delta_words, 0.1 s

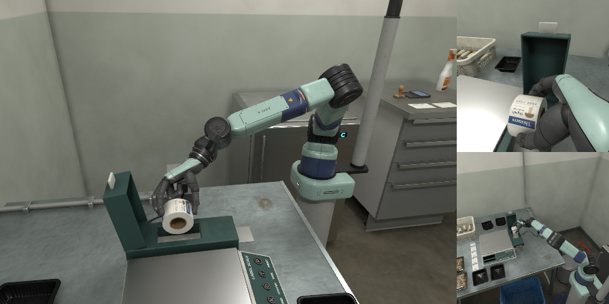R -115 494 648, 6 77 -64, -98 -7 -19, 66, tips 15 7 124, 25 86 125, 5 90 126, -10 43 56, -22 41 51. Camera 1469, 1 45 89, 100 -2 0

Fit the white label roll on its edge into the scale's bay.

R right 2 down 8 tipnear 5 tipright 1 close 15t501518499i499492500m500491499r500500500l501499501
